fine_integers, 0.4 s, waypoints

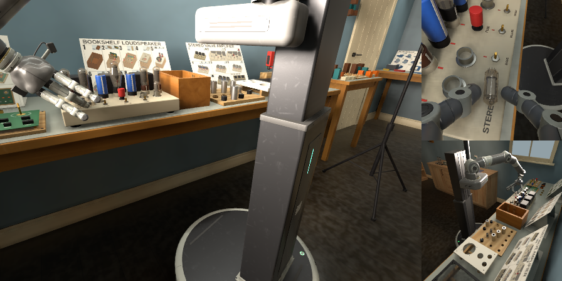R 471 357 901, -7 -74 -67, -100 9 0, 26, tips 0 -27 176, 30 125 157, 0 23 178, -30 125 157. Base. Camera -288 625 1086, 57 -71 -41, -77 -64 4
47131,35668,90137,16307,-17952,7288,2626,0,-2651,17596,3034,12463,15699,0,2305,17824,-3035,12516,15660,0,0,0

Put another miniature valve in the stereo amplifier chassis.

47105,35480,89938,16203,-17933,7200,1376,0,-2024,17578,3034,12456,15707,0,1674,17820,-3034,12516,15676,23,-4,1
